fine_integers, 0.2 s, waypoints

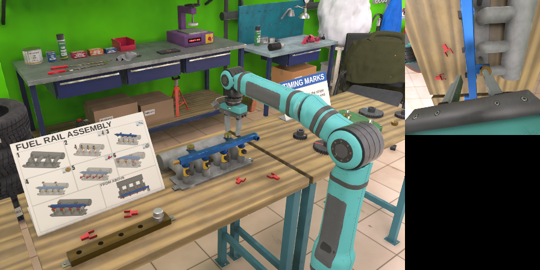R 582 -41 177, 0 0 -100, 100 9 0, 47. Base. Camera -399 882 816, 71 -55 -44, -62 -78 -2
58164,-4061,17659,-21142,-23209,32,4685,0,0,0

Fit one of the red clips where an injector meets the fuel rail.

53276,-3884,16169,-16789,-26526,42,4685,12,21,-1
